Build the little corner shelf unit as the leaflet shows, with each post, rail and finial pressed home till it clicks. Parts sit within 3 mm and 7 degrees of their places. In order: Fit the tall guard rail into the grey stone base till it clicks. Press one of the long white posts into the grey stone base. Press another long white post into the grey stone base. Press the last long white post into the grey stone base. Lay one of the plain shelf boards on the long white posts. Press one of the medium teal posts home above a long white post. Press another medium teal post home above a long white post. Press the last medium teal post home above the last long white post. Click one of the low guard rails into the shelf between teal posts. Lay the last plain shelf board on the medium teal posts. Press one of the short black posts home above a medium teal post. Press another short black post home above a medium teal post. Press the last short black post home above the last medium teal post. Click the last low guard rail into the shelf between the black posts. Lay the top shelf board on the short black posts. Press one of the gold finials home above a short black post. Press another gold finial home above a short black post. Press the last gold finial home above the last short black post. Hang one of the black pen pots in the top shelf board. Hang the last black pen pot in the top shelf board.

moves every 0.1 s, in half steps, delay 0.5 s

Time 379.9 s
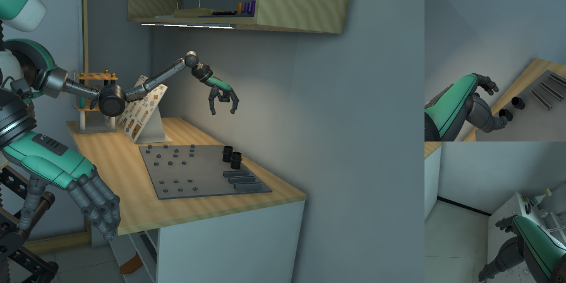C517 R453566360500600499600500510096t515488623i521606624m504606625r487607622l472604602e366570367 L515566572512599502402513483056t515489624i524418626m506418625r490460566l479461560e413565569

R499500501e512514495 Le514518501
Re510512496 L499500501e511514500
Le508512500
R500500500 L500502500
hold
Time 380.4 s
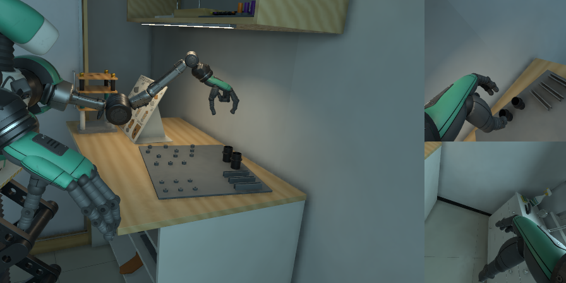C517 R453566360500600499600500510096t515488623i521606624m504606625r487607622l472604602e371576365 L515566572512599502402513483056t515489624i524418626m506418625r490460566l479461560e419572570

hold
hold
hold
hold
L511520503
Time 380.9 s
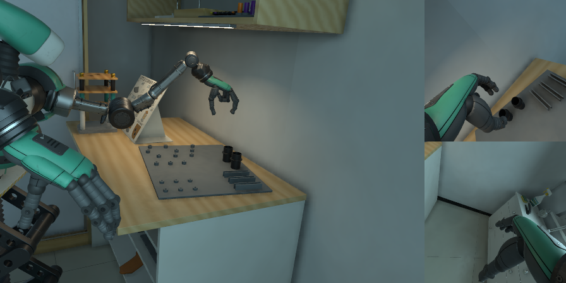C517 R453566360500600499600500510096t515488623i521606624m504606625r487607622l472604602e373577364 L515566572513599502402513483056t515489624i524418626m506418625r490460566l479461560e420574570

L524540505
L539564507
L549578509
L555588512
L558590512
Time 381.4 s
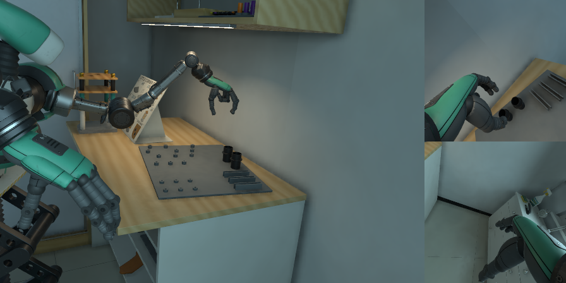C517 R453566360500600499600500510096t515488623i521606624m504606625r487607622l472604602e373577364 L516567572513599502402513483056t515489624i524418626m506418625r490460566l479461560e420575570

L555586512500498500500
L548580510
L531564507
L515546502
L506524500
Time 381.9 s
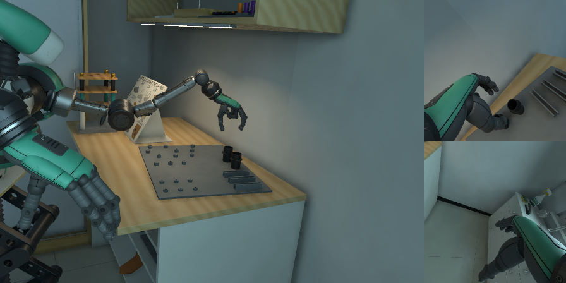C517 R453566360500600499600500510096t515488623i521606624m504606625r487607622l472604602e373578364 L528586574511599502402512484056t515489624i524418626m506418625r490460566l479461560e421575567

hold
hold
hold
L492518497t500496500i500501500m500502500
L483534494500500497500t500491500i500504500m500504500r500499498l500499498
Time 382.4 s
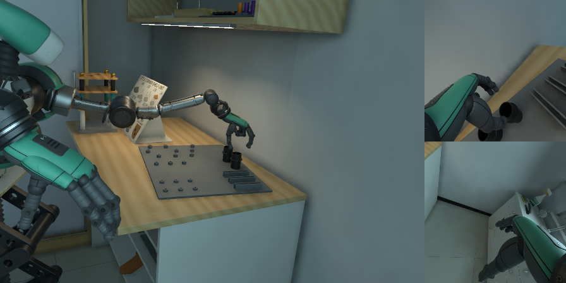C517 R453566360500600499600500510096t515488623i521606624m504606625r487607622l472604602e373578364 L535601575511599502402511483056t515489624i524418626m506418625r490460566l479461560e423572564

L485544495t500497500i500501500m500501500r500499500l501500500
L493536498t500501500m500501500
L499522499i500499500m500499500r500500501l500500501
L499510499
hold
Lt500497500i500503500m500503500
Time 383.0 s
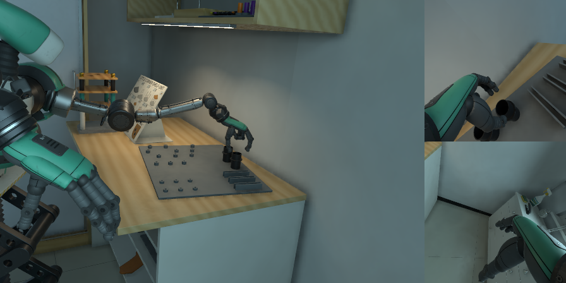C517 R453566360500600499600500510096t515488623i521606624m504606625r487607622l472604602e373578364 L533605575513599502402513483049t515484624i524420626m506420625r490460565l478461559e420580565

Lt500495500i500505500m500505500
Lt500495500i500505500m500505500
L500498500t500496500i500506500m500505500
Lt500496500i500506500m500505500
Lt500496500i500506500m500505500
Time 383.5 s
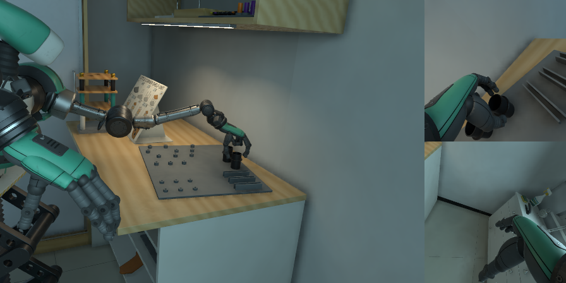C517 R453566360500600499600500510096t515488623i521606624m504606625r487607622l472604602e373578364 L533609574513599502402513483052t515486624i524420626m506419625r490459566l478461560e420581565

Lt500496500i500506500m500505500
Lt500501500i500501500m500505500
Lt500499500i500502500m500501500
Lt500494499i499504499m500502499r500500499l500500499
Lt501488498i499506499m500503499r500500497l501500497
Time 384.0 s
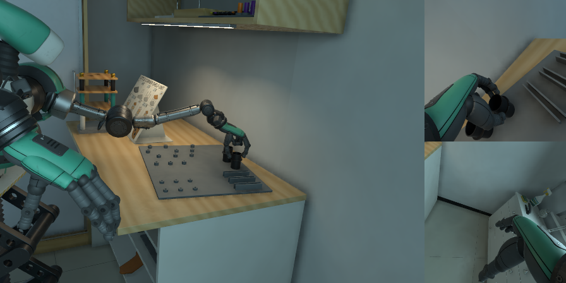C517 R453566360500600499600500510096t515488623i521606624m504606625r487607622l472604602e373578364 L533609574513599502402513483037t515480624i524428626m506428625r490459566l478461560e420581565

Lt501490499i499505499
Li500505499m500504499r500500497l501499497
Lt501491498i499506498r500500497l501500497
Lt501490498l500500498
Li499506499r499500497l500500498
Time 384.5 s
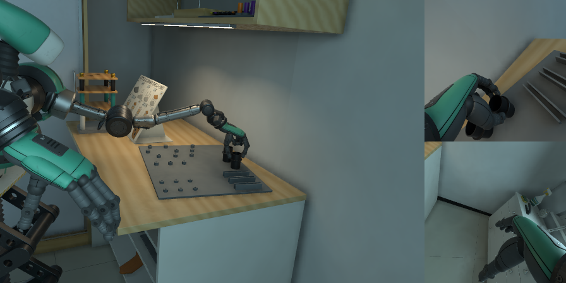C517 R453566360500600499600500510096t515488623i521606624m504606625r487607622l472604602e373578364 L533609574513599502402513483034t515479625i524431626m506431625r490459566l478461559e420581565

Lr499500497l500500498
Lt501489498m500504498l500499498
L499490501r500499497l500499498
L497474503500498500500
L488456508m500505499l500499499
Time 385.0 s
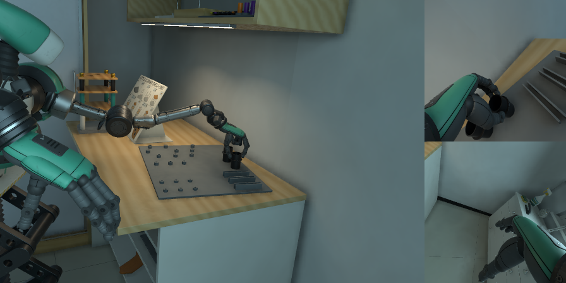C517 R453566360500600499600500510096t515488623i521606624m504606625r487607622l472604602e373578364 L533609574513599502402513483033t515479624i524431625m506431626r490460561l479460555e420581565

L475444515500496500500t501488498r500499499l500499499
L461434525500492500500
L448422532500490500500t501487497i499507498r500499499
L442414537501490501500r500499499
L440410539501490501500
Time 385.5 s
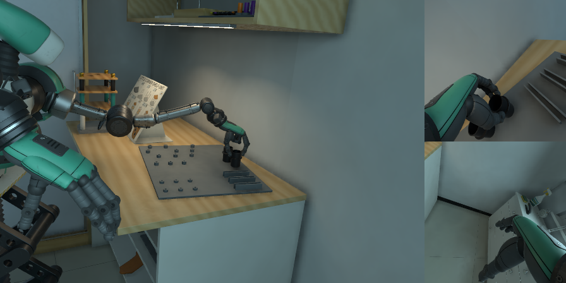C517 R453566360500600499600500510096t515488623i521606624m504606625r487607622l472604602e373578364 L532605575513599502402513482033t515479624i524431626m506431625r490459557l478459552e420581565

L440410539499488501500
L439410537499488501500
L436412540500488503500
L433416542501488501500
L429420547500486500500
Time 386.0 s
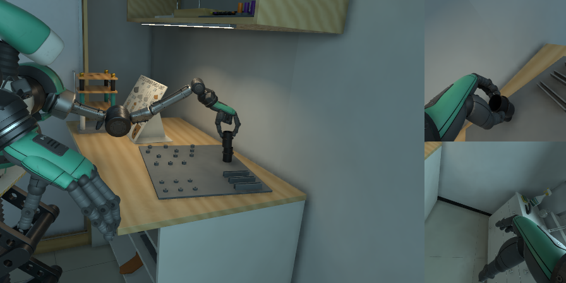C517 R453566360500600499600500510096t515488623i521606624m504606625r487607622l472604602e373578364 L520585583513599504404514474032t515478624i524431625m506431625r490457556l478458551e416582573

L426428549499486501500
L423434552500484503500
L419440553500484503500
L414446554501484501500
L411452557500484500500
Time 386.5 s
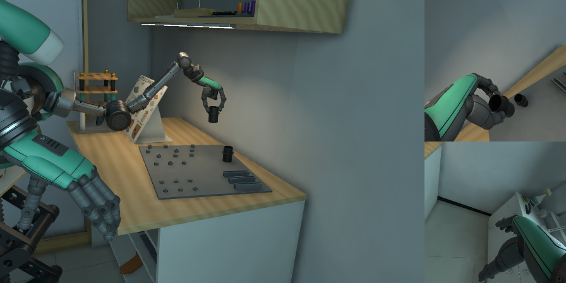C517 R453566360500600499600500510096t515488623i521606624m504606625r487607622l472604602e373578364 L504564594513599505408514464032t515478624i524431625m506431625r490457556l478458551e414578580

L408460560500482500500
L408468563499482501500e461490549
L407474561500482503500e429480576
L405478563500480503500e404470591
L403478562499480501500e395466583
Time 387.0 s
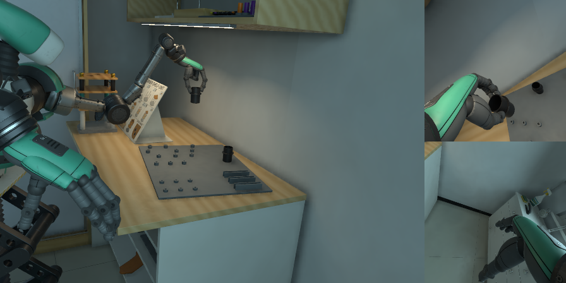C517 R453566360500600499600500510096t515488623i521606624m504606625r487607622l472604602e373578364 L483550607512599507414514451032t515478624i524431625m506431625r490457556l478458551e410575588

L404480561499482501500e400470565
L406478560499482501500e405472550
L407480561499482501500e412474537
L407480561500482500500e418478529
L407480561500482500500e423480522
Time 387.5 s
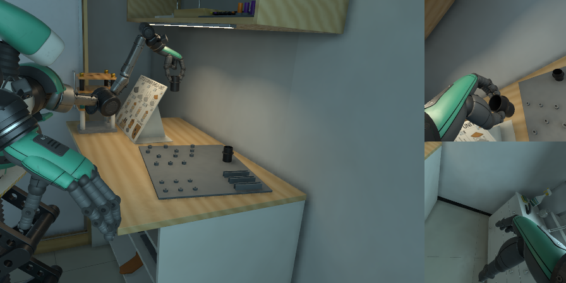C517 R453566360500600499600500510096t515488623i521606624m504606625r487607622l472604602e373578364 L460544623510599508423513438032t515478624i524431625m506431625r490457556l478458551e391570606

L408480560500482500500e429482517
L408476560500482500500e434480511
L410478559501482501500e439484507
L410476559501482501500e445482505
L413478559501482501500e450486502
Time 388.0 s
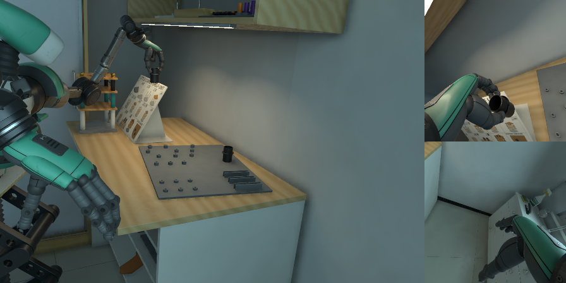C517 R453566360500600500600500510096t515488623i521606624m504606625r487607622l472604602e373578364 L436539639509599510434513426032t515478624i524431625m506431625r490457556l478458551e369564615

L413478559501482501500e457484501
L411480560501482501500e465490500
L410486561500482500500e473492500
L408490566500482500500e477500499
L405492565501480501500e483498499
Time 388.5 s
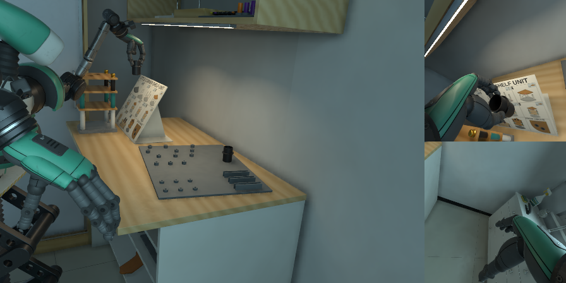C517 R453566360500600500600500510096t515488623i521606624m504606625r487607622l472604602e373578364 L413534655508599511447513416032t515478624i524431625m506431625r490457556l478458551e355561617

L404498567501480501500
L404502567501480501500
L404508567500480500500
L402510565501480501500
L407512564503480500500
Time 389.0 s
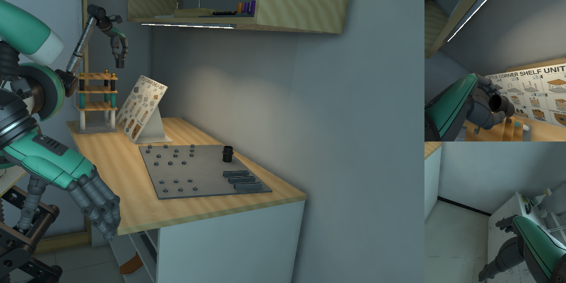C517 R453566360500600499600500510096t515488623i521606624m504606625r487607622l472604602e373578364 L389531670506599511460513409032t515478624i524431625m506431625r490457556l478458551e348559617

L411516560503482500500
L432524547501484501500
L461534528
L485532511
L497520503
